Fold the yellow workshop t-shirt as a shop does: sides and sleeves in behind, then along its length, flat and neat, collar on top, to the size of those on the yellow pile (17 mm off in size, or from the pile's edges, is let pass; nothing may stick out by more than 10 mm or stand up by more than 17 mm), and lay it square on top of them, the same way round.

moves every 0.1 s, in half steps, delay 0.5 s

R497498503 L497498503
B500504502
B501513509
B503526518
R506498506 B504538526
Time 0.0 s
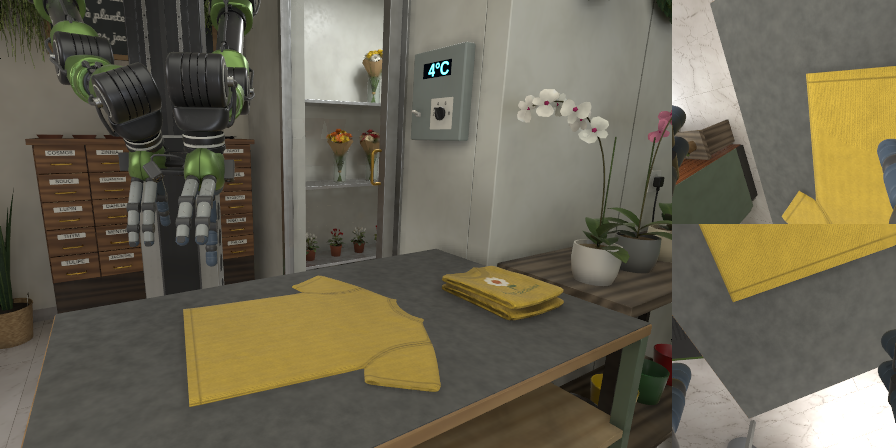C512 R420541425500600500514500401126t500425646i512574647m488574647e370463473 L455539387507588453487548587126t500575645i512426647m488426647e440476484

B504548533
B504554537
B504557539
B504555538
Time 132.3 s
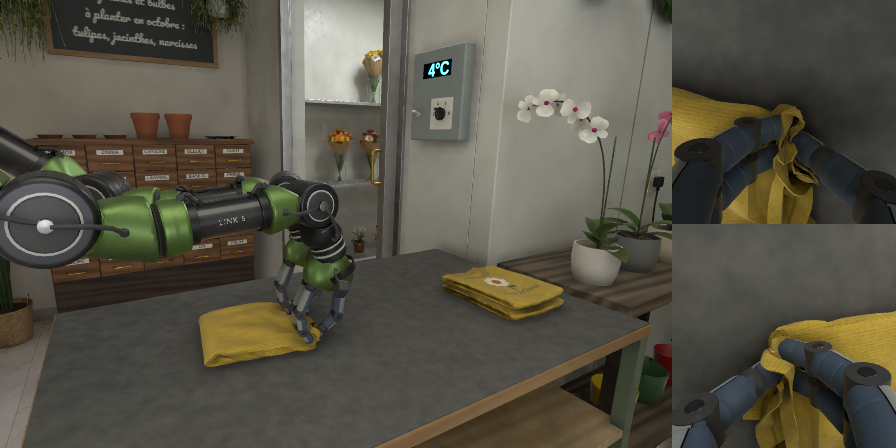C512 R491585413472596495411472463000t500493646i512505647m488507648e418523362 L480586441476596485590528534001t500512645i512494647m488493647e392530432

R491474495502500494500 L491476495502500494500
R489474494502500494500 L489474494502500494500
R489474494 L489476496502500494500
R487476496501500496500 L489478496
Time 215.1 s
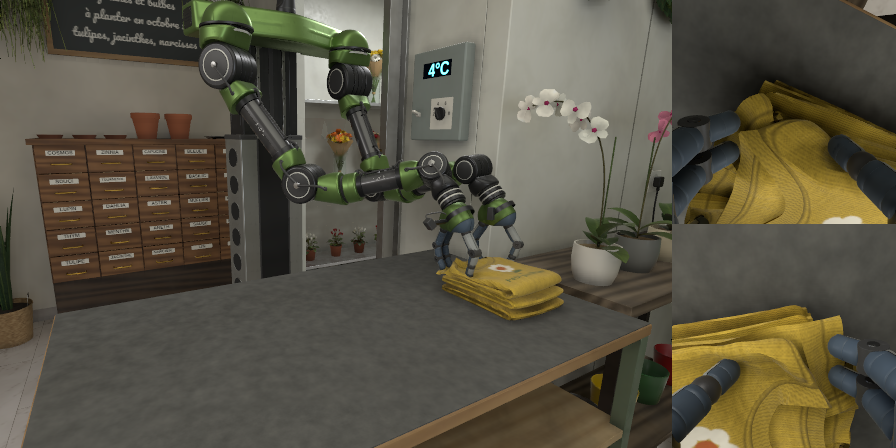C512 R574575476508600498456506590060t500461645i512538647m488538646e481532521 L601575492498600491572496431060t500539645i512462646m488462646e539540576

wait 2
R495506506500502500500t500502500i500497500m500498500 L496504505497498500500t500497500i500502500m500502500
R492506509500504500500t500505500i500495500m500495500 L492504509497496500500t500495500i500505500m500505500
R490506512500506500500 L491506511496492502500
R490506512501506498500i500495500m500495500 L491504511496492502500t500495500i500505500m500505500
R490506512500506497500t500505500i500495500m500495500 L491504511496492502500t500495500i500505500m500505500
R491506511i500496500m500495500 L492504509496492502500t500499500i500500501m500501500
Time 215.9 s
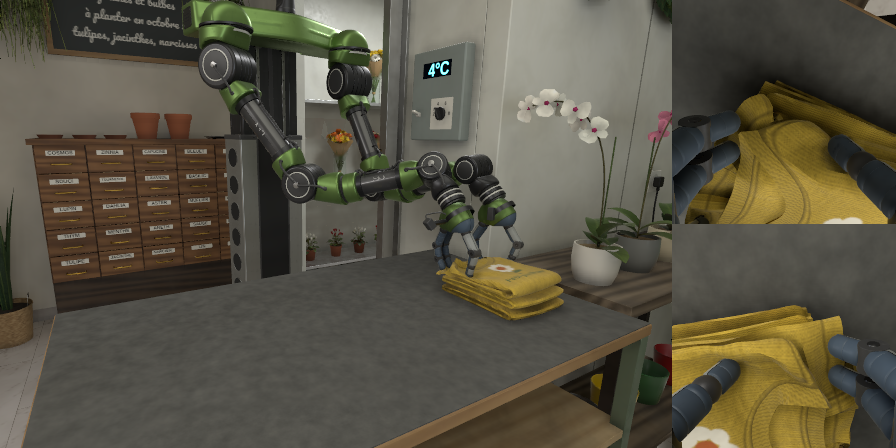C512 R574575476508600498456506590060t500461646i512538647m488538647e481532521 L601576492497600491572496431060t500539645i512462647m488462647e539540576

R492506509500504500500t500504499i500498500m500499500 L494504508497494500500t500496499i500502500m500503500
Rt500508498i500496499m500496499 L496504505t500493499i500504500m500505500
Rt500510498i500495499m500495499 L497504503498498499500t500492499i500505500m500505500
Ri500495499 Lt500493499i500505500m500505500
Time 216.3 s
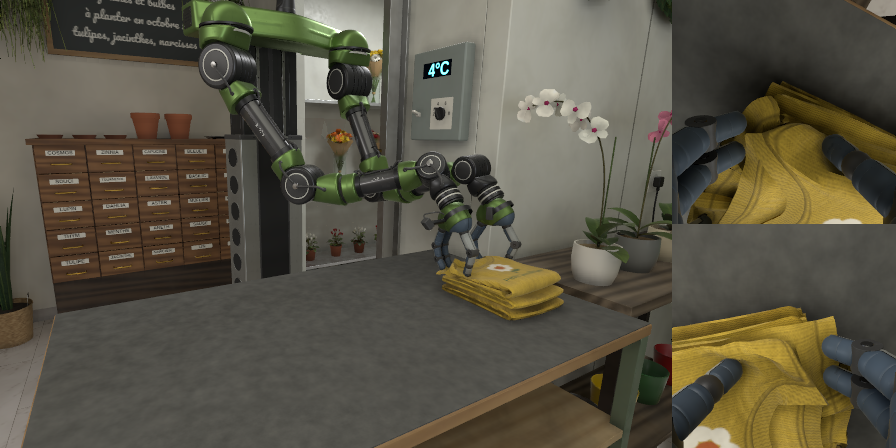C512 R573575477509600497458506591054t500462646i512533647m488534646e480533522 L600576493497599490574496433051t500535645i512467646m488467646e538540577

Rt500507499i500496499m500496500 Lm500505500
Rt500506499i500496499m500496500 Lt500498500
Rt500506500m500496500 Lm500502500
Rt500504500i500498500 Lt500501501
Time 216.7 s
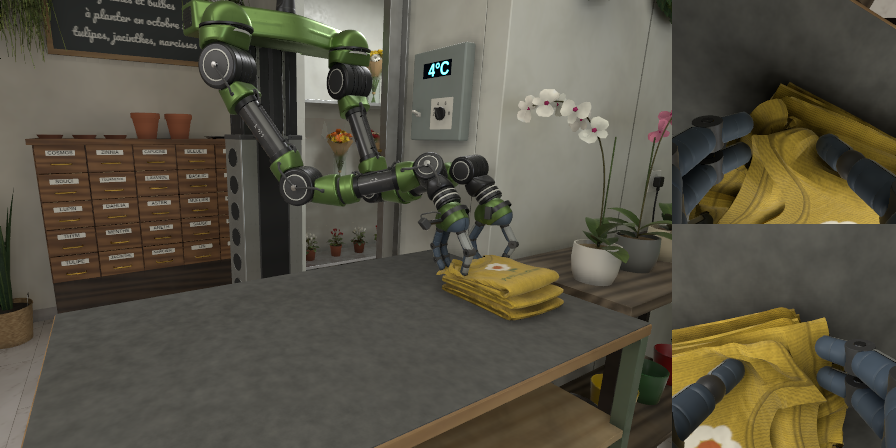C512 R572576478510599497460507591047t500465645i512529646m488529646e479534523 L600576494496599488576495436041t500530645i512471646m488471646e537541578

Rt500502501i500500501m500499501
Rt500501500 Li500502500
Rt500501500 Lt500501500
R499504502500500500500t500501500
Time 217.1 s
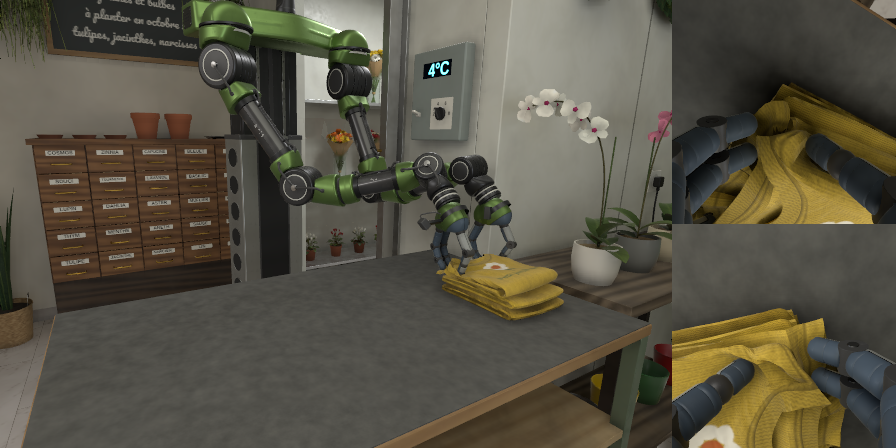C512 R572576478510599497460507592035t500472644i512523645m488525645e479534523 L599576494496599488577495436032t500523644i512474646m488475646e537541579

R497500503494500495500 L499498502492500494500m500500501
R496494505486500491500m500501500 L497494503486500489500
R495488503486498491500t500500501 L497488503486500489500t500501500
R496480502489498494500 L497480503489500491500i500501501
R497466500493496496500 L499466502492502494500
R497452500494494498500 L499450502
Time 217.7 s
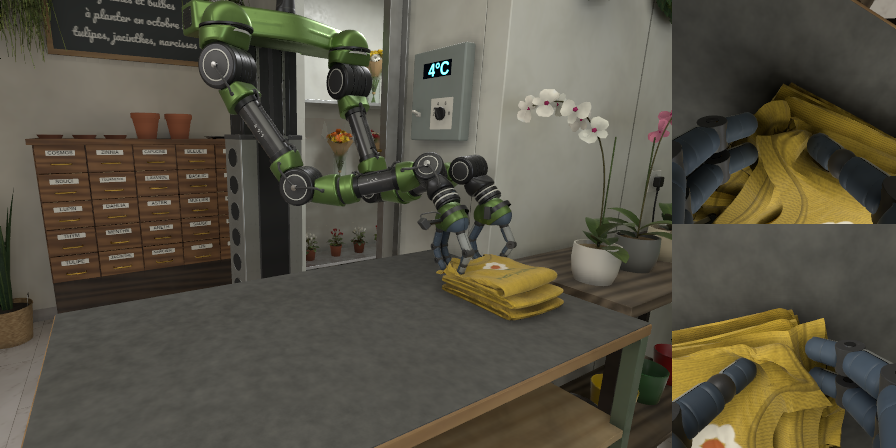C512 R572576478510599497460507592034t500472645i512523646m488523646e479534523 L599576494496599488577495436033t500525645i512474646m488475646e537541579

R494436501493490496500 L502436504497504495500
R490426500493488496500t500498500i500506501m500505501 L502426507497504495500i500501500
R487424497491488498500 L505422509495504493500t500504501i500497500m500496500
R485424496491488498500t500498500 L505424512494504495500
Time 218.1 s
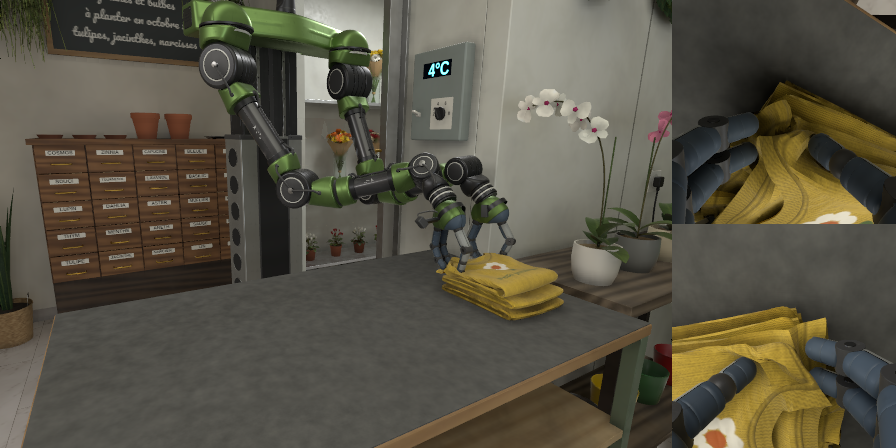C512 R572574478514599490460515591034t500472646i512523646m488524646e476536525 L599574494501598482576487436034t500526645i512474646m488474647e534543582

R484434495491488498500 L507434514494504495500
R484444495493490499500 L510446513
R485458496493492499500 L507460511497502497500i500499500
R488470495 L506472508
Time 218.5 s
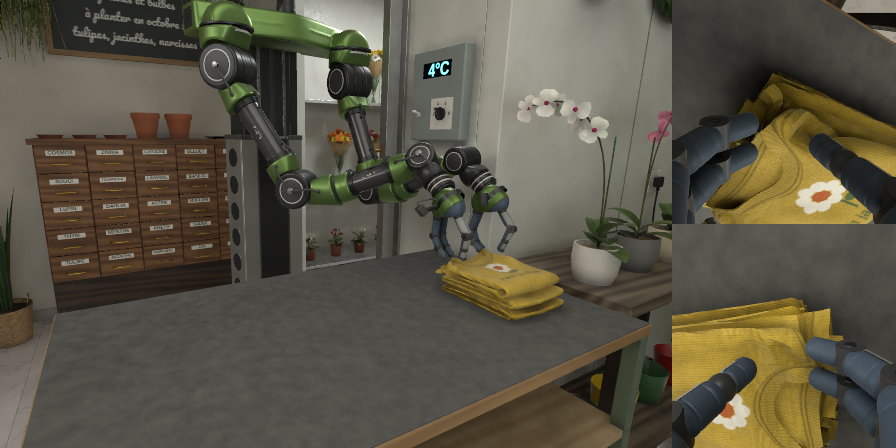C512 R572566478516598488457518588035t500472646i512524646m488525646e475536525 L600566494503598480575484435034t500526645i512475647m488475647e535543582

hold
L500490503500500497500
hold
hold
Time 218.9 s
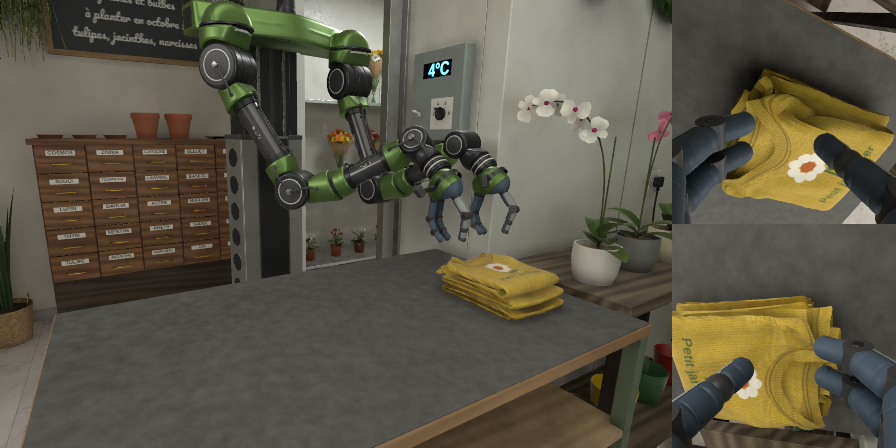C512 R570555477518597484451522585041t500470646i512529647m488529647e474537525 L601555496506597477573480435041t500530646i512472647m488471647e536542581

hold
R502500494t500504500i500496500m500496500 L502500491t500496500i500504500m500504500
R511500483t500503499i500498499m500498499 L506500479498502499500t500497499i500502499m500503499
R525502463497500497500t500506499i500495499m500495499 L517502457t500493498i500505499m500505499
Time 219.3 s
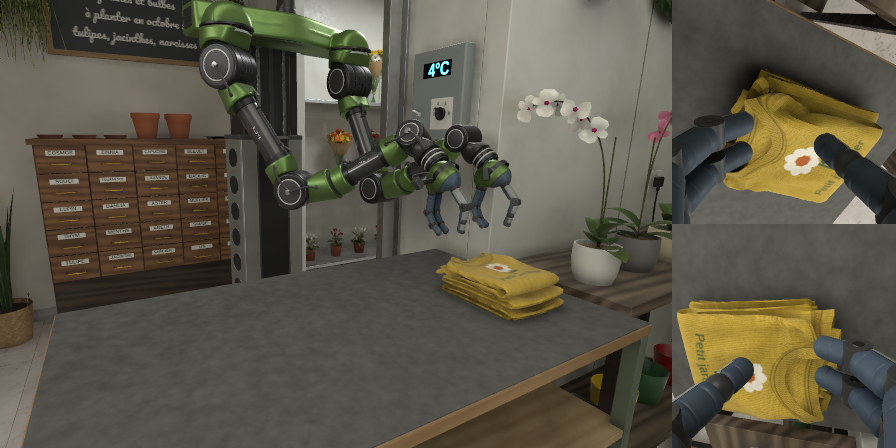C512 R569552476518597483450524583041t500470646i512529647m488529647e474537525 L602552497507597476572479434041t500530646i512471647m488471647e537542581

R538504444t500501500i500499500m500499500 L526506433498504496500t500498500i500501500m500501500
R552510421493500496500t500503500i500497500m500497500 L538510407495504493500t500497500i500503500m500503500
R562514406493500496500t500501500i500500501m500499500 L546514387495504491500t500501500i500500501m500501500
R566520397491500495500t500504499i500497499m500497499 L548520379493506489500t500497499i500503499m500504499
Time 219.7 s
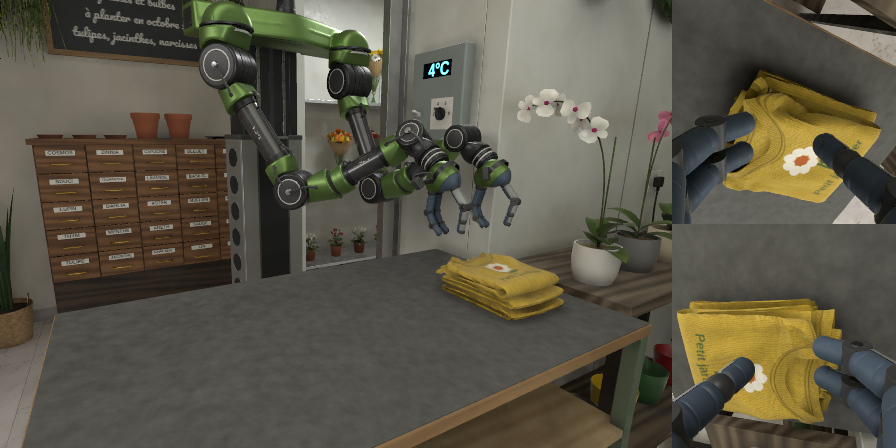C512 R569552476518597483450524583038t500472646i512527647m488527647e474537525 L603552497507597476572478434038t500528646i512473647m488472647e537542581

R566526397489500494500t500499500i500500501m500500501 L549524380493506489500t500501500i500501500m500501500
R561532403489500494500i500500501 L546530387493506489500t500501501
R555536413489500494500t500498501i500501501m500501501 L541534399493506486500t500502501i500499501m500499501
R548538426489500494500 L536538415493506486500
